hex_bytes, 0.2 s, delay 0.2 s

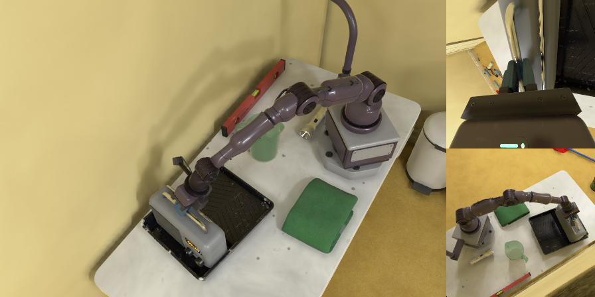R -197 1013 598, -48 87 -9, 63 41 65, 12. Camera 1944, -6 78 62, 100 8 0

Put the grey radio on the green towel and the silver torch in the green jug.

7EC7F17E17FA8267F6FF7
